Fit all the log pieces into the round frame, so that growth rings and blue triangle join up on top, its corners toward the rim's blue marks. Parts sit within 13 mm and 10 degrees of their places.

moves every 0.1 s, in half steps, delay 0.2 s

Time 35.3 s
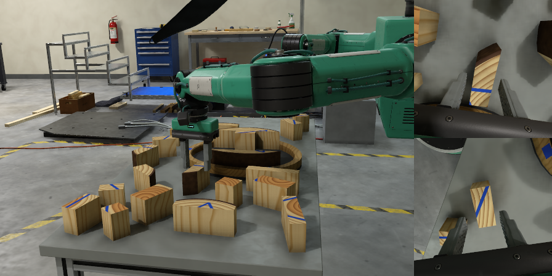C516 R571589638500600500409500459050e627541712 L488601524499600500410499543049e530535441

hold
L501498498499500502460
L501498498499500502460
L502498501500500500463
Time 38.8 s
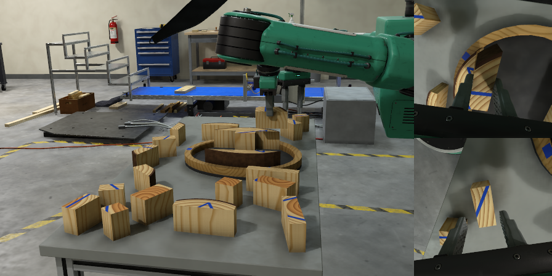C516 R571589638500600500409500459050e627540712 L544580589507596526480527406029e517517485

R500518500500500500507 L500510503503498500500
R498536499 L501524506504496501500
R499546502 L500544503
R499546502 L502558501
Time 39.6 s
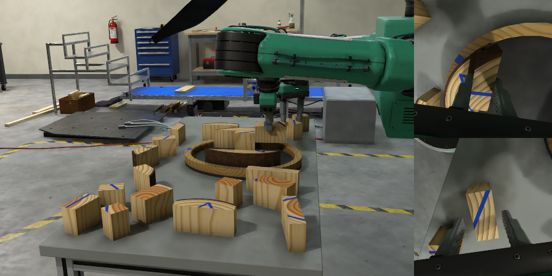C516 R571601639500600500409500459057e628545712 L544593590506596528481529406029e516525486

R501506498 L502516507
L501510508
L502506504
L500506500
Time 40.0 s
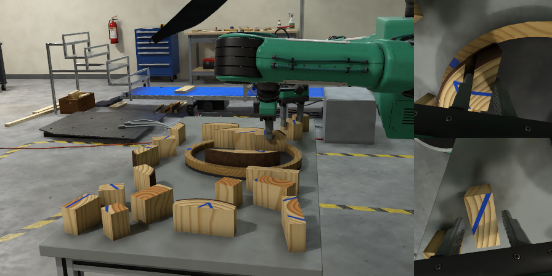C516 R571604639500600500409500459057e628547712 L544599591506596528481529406029e515528488

hold
hold
hold
hold
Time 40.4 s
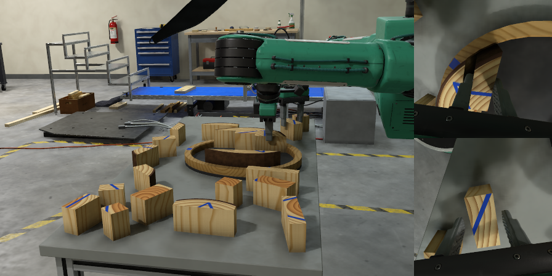C516 R571604639500600500409500459057e628547712 L544600592505596528481528406029e515529489

hold
R500498497
R499498494
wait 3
L501498498
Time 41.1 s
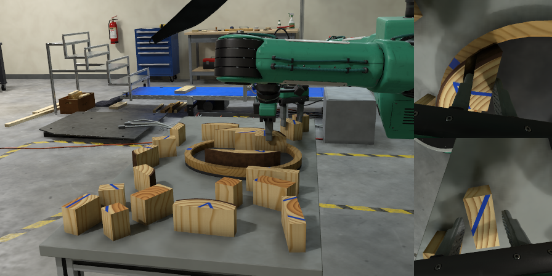C516 R571604638500600500409500459057e628547712 L544600592505596528481528406029e515529489

hold
hold
R501498498
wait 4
R501498498501500498460 L501498498500500500514
R501498498501500498460
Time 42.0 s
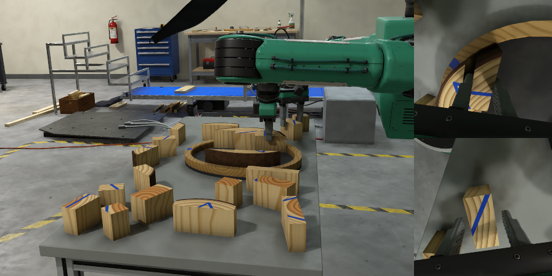C516 R571604638500600500409500459057e628547712 L544600592506596528481528406029e515529489

R501498498500500500460
R501498498500500500490
R501494498500500500490 L501496498
R501476498500500500490 L503480500
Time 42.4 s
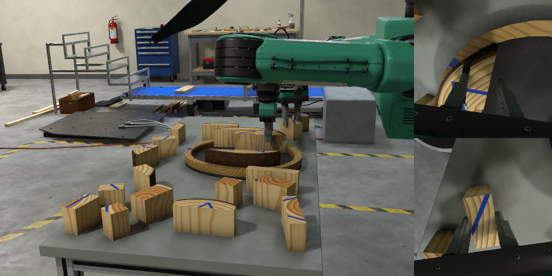C516 R571604638501600500409501459036e627547712 L544600592506596528481528406043e515528489

R501448496500496503500 L497460495500502500500
R496414486499488504500 L475444474497508500500
R483396468498478506500 L447440451496516502500
R458412435496470507500 L420460427493522502500
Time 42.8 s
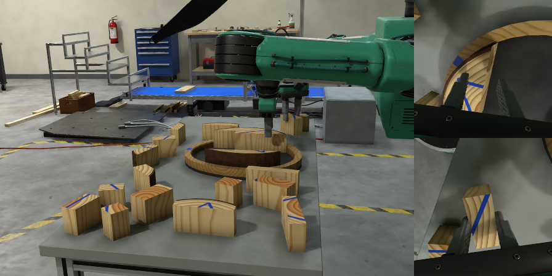C516 R570597638500600500410500457036e627545712 L543595591506596527480528406043e515527489

R438442402496466507500e383480456 L405484414492526504500e515496422
R426470385494462508500e366490442 L397498408490526502500e516502427
R424488381492462509500e374502433 L397500408492526504500e516506436
R426496379490462510500e382510426 L399500409491528505500e514510445
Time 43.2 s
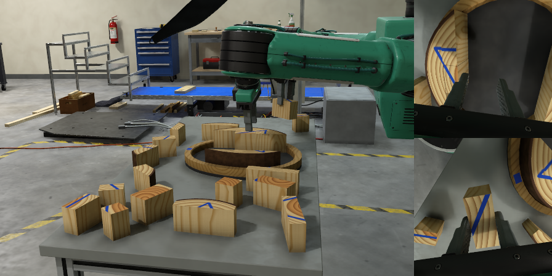C516 R561582624495600497421494438036e612540707 L525588576508597521464523409043e518524474

R427498378491462508500e388510419 L399498409491528505500e514506455
R424498378491462508500 L399498409491526505500e513504462
R424500378491464508500 L397500411491526508500e512506466
R426500379489464507500 L397500411491526508500e509506476
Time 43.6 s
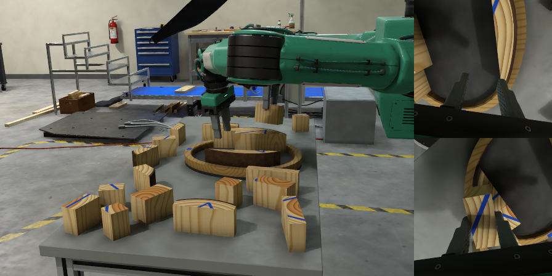C516 R545581599492599489442486420036e587540692 L504588558509599513447516417043e521525462

R429500382489464507500 L399500412491528508500e508504481
R434498391489466507500 L396498412492528509500e506504487
R442498406491470505500 L399498415492526509500e504502493
R456500428492476504500 L405498420494524508500
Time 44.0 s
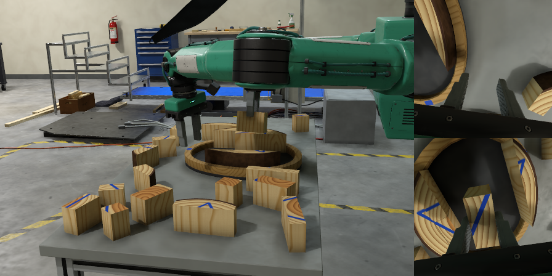C516 R529581574493598480465479409036e568542673 L482588539506600506431509428043e523526455

R468500451493484502500 L416496432494522508500
R483500476496492502500 L437498448496516507500
L458496466498512506500
L478496482
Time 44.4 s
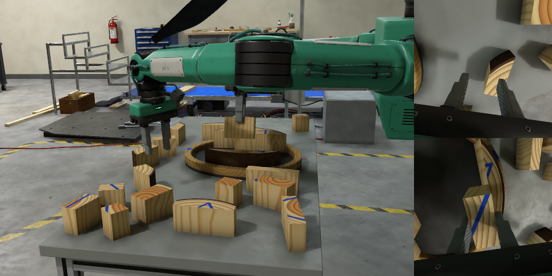C516 R520581560495596474480474406036e560543659 L462589523502600502420503440043e524527453

L494496498497502503500
hold
L503498503
hold
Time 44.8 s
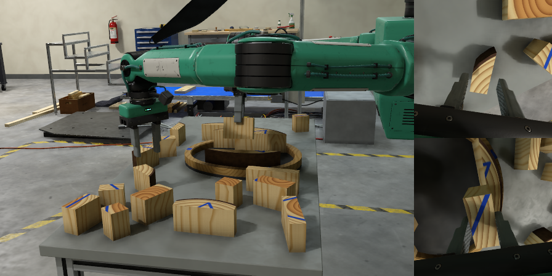C516 R519581560494596474480473406036e560543658 L458588519500600501418501443043e524527453

hold
R505496504 L505496504
L503496505
hold
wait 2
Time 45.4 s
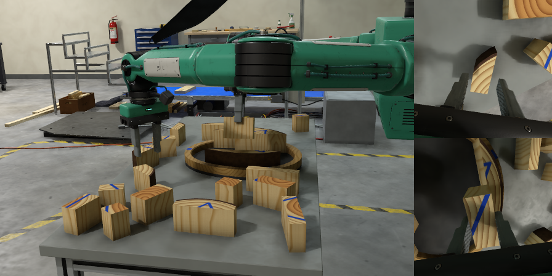C516 R520581560494596474480473406036e560543659 L458588520500600500418500443043e524527453

R502510501 L499514504500500500513
R499524502500498500500 L495530509
R499544502 L494544513497502500500e487518525
R502558501 L493546515e488514527
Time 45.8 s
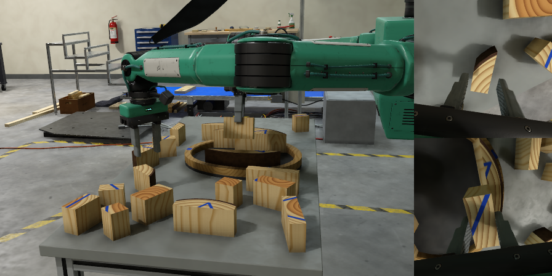C516 R520582560494596474480473406036e560544659 L458589520500600501418500443047e524528454

R503562503 L495540512
R505556504 L501532506
R503540500 L502522501
R504528498 L502516501
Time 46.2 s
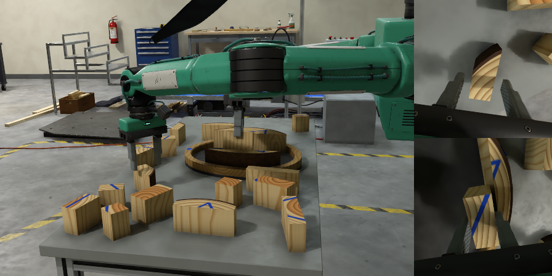C516 R519593560495596474481473405036e560550659 L456599523500600499417500444056e522531458

R503516497
R501510498
R501506498
R503506500
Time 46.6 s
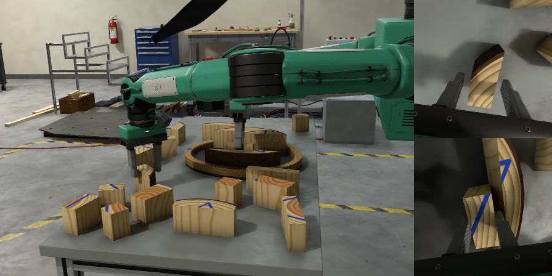C516 R519600560495596474481473405036e561554659 L456603523500600499417500444056e521533458

hold
hold
R502498501
hold
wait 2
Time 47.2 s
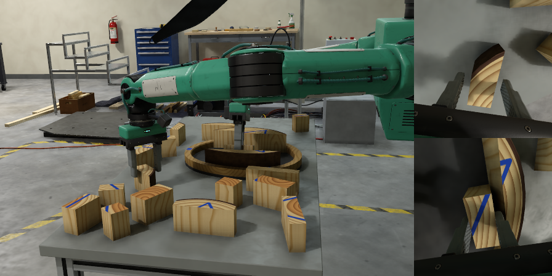C516 R519601559495596474481473406036e561555658 L456603523500600499417500444056e521533458

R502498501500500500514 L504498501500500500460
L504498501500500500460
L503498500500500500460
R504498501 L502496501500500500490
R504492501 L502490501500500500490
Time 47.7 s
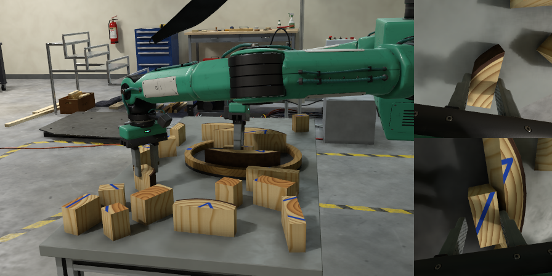C516 R519601559495596474481473406050e561555658 L456603523500600499417500444036e522533458

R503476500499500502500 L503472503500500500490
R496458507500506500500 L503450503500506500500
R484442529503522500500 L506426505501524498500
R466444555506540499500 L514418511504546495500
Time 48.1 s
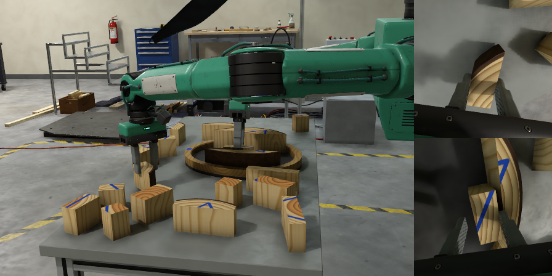C516 R519598559495596473481473406050e561554658 L456600523500600500417500444035e522532458

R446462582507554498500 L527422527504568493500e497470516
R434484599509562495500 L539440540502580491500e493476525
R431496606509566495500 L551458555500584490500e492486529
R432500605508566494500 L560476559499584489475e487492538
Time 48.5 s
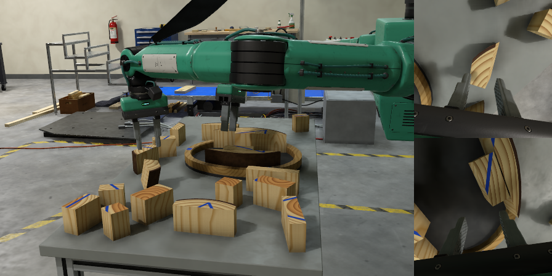C516 R510589572489597480452478415050e562547662 L459584526504600501402504479035e522527458

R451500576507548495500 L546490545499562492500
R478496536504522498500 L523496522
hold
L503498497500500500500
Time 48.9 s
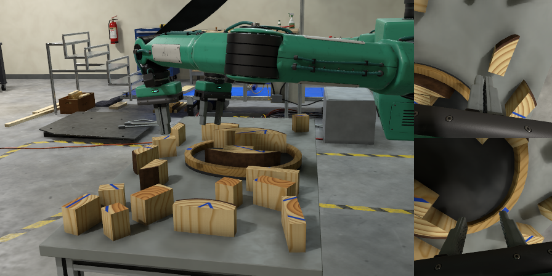C516 R498589590488599490422485439050e564544667 L469580536510599496405510528000e520524464

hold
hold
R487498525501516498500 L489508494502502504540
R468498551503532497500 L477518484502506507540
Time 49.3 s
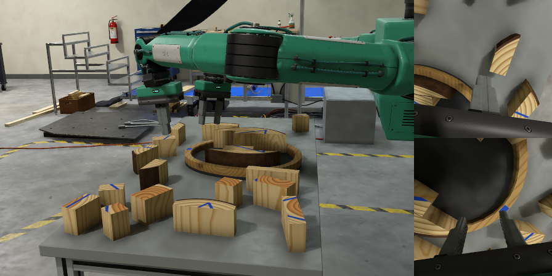C516 R498589590488599491422485439050e564543667 L469580536510599496405511529000e520524464

R449498577504550493500 L466526475502508510540
R440500595503562490500 L463530475504510511525
R432500605503568490500 L467526478504508511500
R434498606503566490500 L476518485504506508500
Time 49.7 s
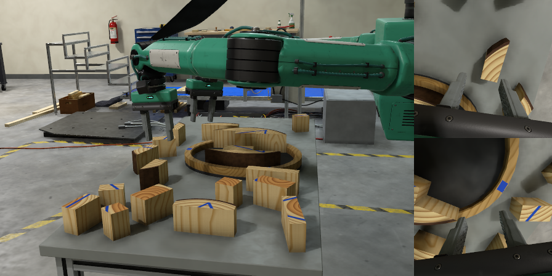C516 R490589602490599496408489462050e564543667 L463585533505600498406505533057e521526462

R439496597500562490500 L488508493
R447498586499556492500
R458498567499546494500
R472498547501532496500
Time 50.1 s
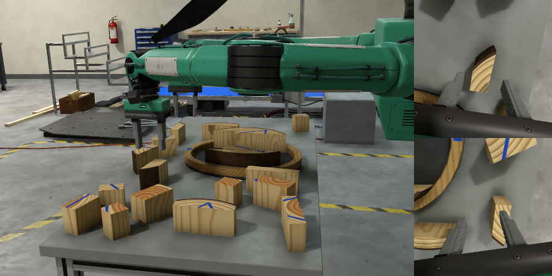C516 R476589622497600500400498507050e563541664 L459588530501600500407501537057e521529460

R485498524501516498500
R496498507502506501500
hold
R503498503
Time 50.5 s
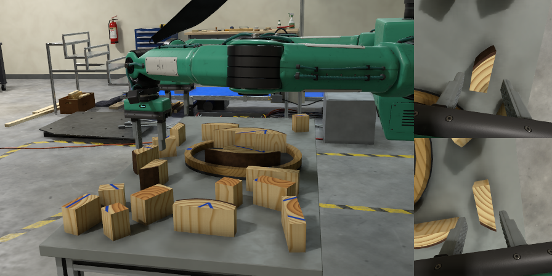C516 R471589631501600500403501526050e560540659 L459588530500600500407501537057e521529460

L503500503
L506514505
L510530510500502503500
L510542513
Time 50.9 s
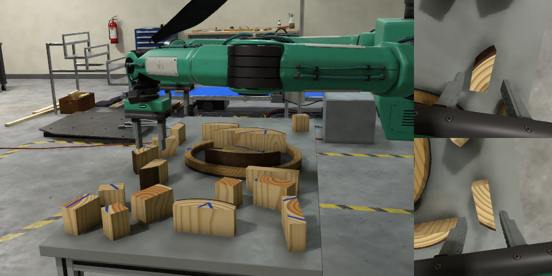C516 R471589631500600500404500527050e560539660 L459589530500600500407500537057e521529460

L508546512e492516516
L507542511
L506532508500500500500
L505524504
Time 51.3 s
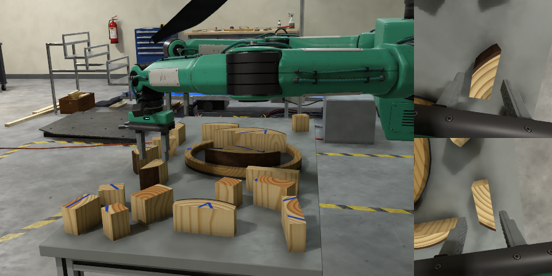C516 R471589631500600500404500527050e560540660 L460598532500600500407500538057e520532461

L503516503
L502506501
hold
hold
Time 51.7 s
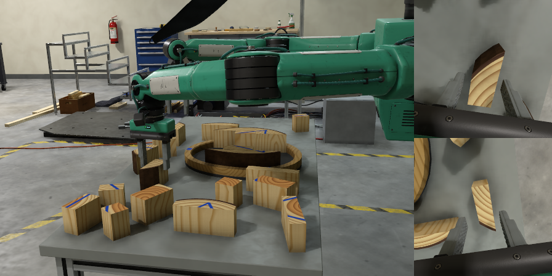C516 R471589631500600500404500526050e560540660 L460603533500600500407500538057e520534462

L503496500500500500460
L503498500500500500460
L503498500500500500460
L502498501500500500490
L502496501500500500490
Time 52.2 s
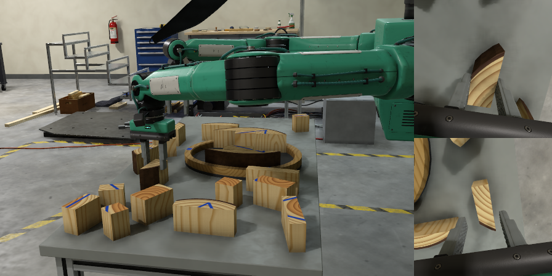C516 R471589631500600500404500526050e560540660 L460603533500600500407500538036e520534462

L502480501500500500490
L504456501500502500500
L507426504498518499500
L517408511497538495500e497464516
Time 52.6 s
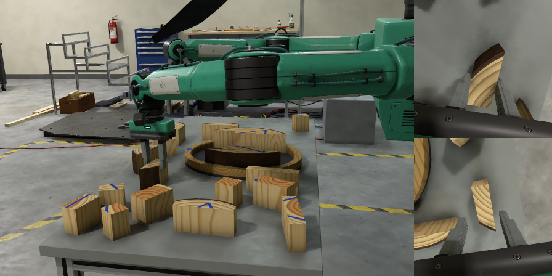C516 R470589631500600500404500526050e560540660 L460602533500600500407500538035e520534462

L537410533493558489500e493458533
L561428555490572487500e489464548
L579458570489580488500e487478554
L586480578488582490500e487488557
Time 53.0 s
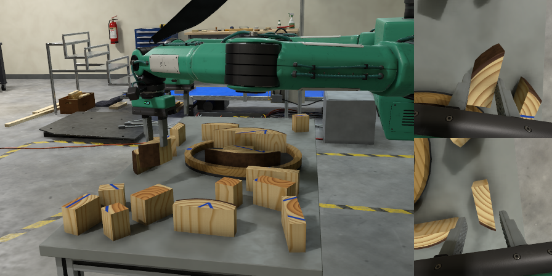C516 R471589631500600500404500526050e560539660 L464585536503600497419504559035e520527464

L590494579486582491500e485488568
L586496578485580493500
L578496572485574496500
L569496564487564500500
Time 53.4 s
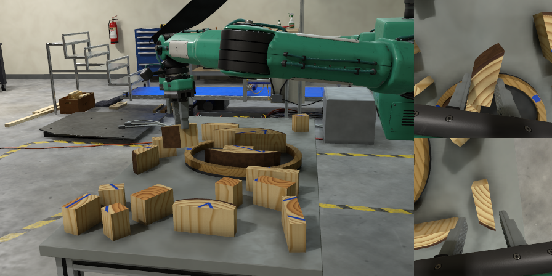C516 R471589631500600500404500526050e560539660 L481580551505599485466516593035e518522475

L555498550492552501500
L540498536493538499500e498492540
L520498519496520499500
hold
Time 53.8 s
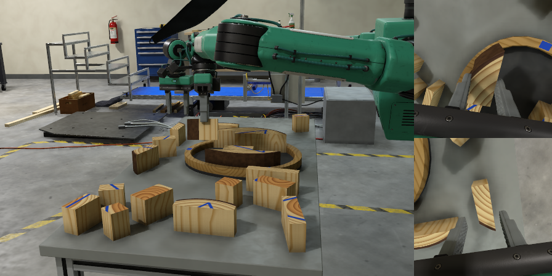C516 R471589631500600500404500526050e560539659 L495580564496597474512526596035e516520487

L503498500
hold
R504500498 L501500498
R501512498498500499500 L503508497500498503500
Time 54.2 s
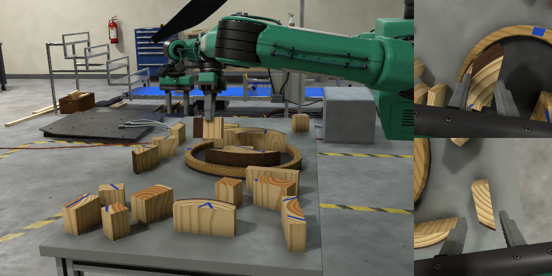C516 R471589631500600500404500526050e560539659 L497580567494596473521528594035e516519490

R500528500 L504522495
R500542500498500499500 L503542497
R503546503 L501558498
R503540503 L502560501
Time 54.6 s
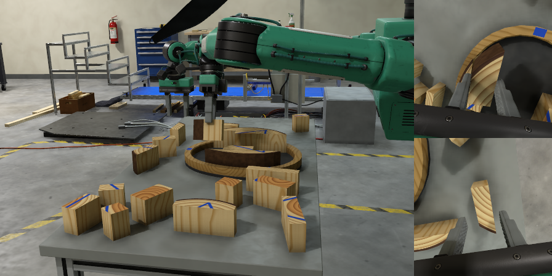C516 R470592631501600499404501526050e560541659 L498582566493596473520528594035e516520490

R505534504 L503556500e496526507
R504522501 L504540495
R503514500 L503528490
R503506500 L503516487
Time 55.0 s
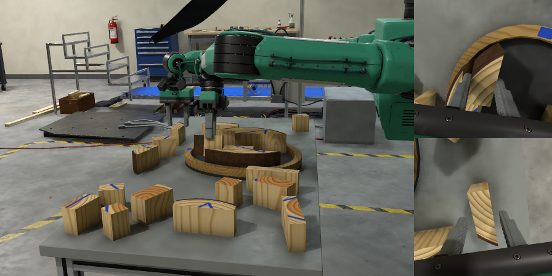C516 R470601631501600499404501527050e560545659 L497594566494596473520528594035e515526490

L503510487
L502508491
L501506496
R501498498
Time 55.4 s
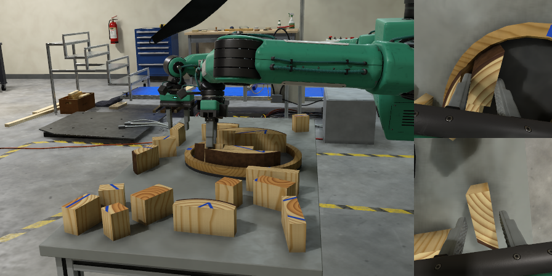C516 R471604632501600499404501527050e560547659 L498599564494596473520527594035e515529489

L500506497
hold
hold
hold
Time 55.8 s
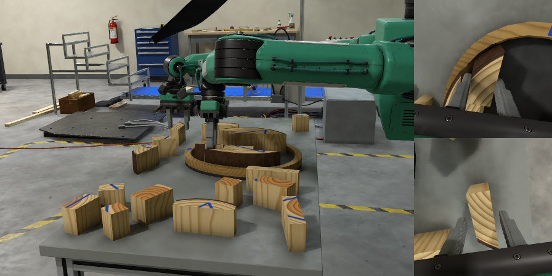C516 R471603632501600499404501527050e560547659 L498599564494596473520527594035e515529488

hold
R501498496
hold
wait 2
L501498498500500500500
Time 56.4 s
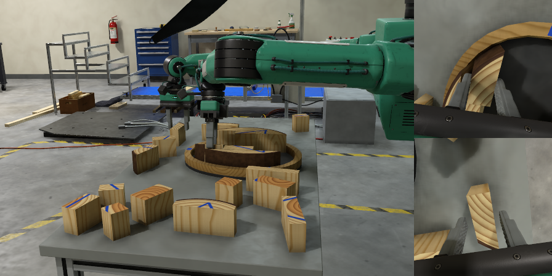C516 R470603631501600499404501526050e560547658 L498599564494596473520527594035e515529488

hold
hold
hold
L503498500
hold
